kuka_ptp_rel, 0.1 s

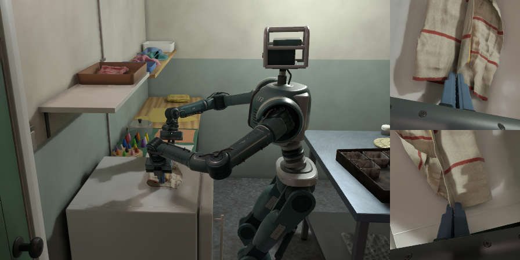R joints 73 29 -80 75 -89 73 132, 545 -92 41, 0 35 -94, 100 1 0, 2. L joints 61 40 -63 78 88 -79 -59, 533 181 30, -1 -41 -91, -100 0 1, 2. Torso joints 407. Base. Camera 203 1672 773, 12 -94 -32, -99 -12 0

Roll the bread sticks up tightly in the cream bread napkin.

R: PTP_REL {A1 -0.06, A2 0.07, A3 -0.02, A4 0.10, A5 -0.04, A6 -0.06, A7 0.02}
R: GRIP(4.3)
L: GRIP(4.7)
